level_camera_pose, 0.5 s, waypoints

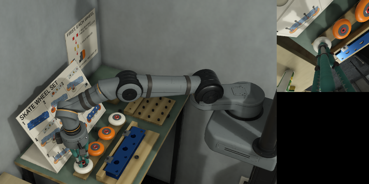R -214 1238 984, 9 99 4, 37 -7 92, 20. Base. Camera 1304, 1 66 75, 100 -1 0
R446809496509599504537493592020 B500500500

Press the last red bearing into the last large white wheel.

R446810496509599504537493593000 B500501500
